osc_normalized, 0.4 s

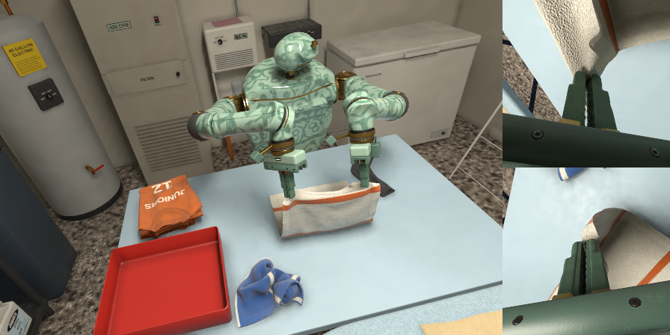R 669 -171 1006, 32 0 -95, -75 -61 -25, 3. L 673 51 984, 33 0 -94, -75 61 -26, 5. Base. Camera 1290 -337 1584, -80 9 -60, 21 97 -12

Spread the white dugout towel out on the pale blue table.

[0.015, -0.003, -0.009, 0.004, 0.014, 0.004, 0.98, 0.013, 0.000, -0.009, 0.000, 0.000, 0.000, 1.00, 0.000, 0.000, 0.000]
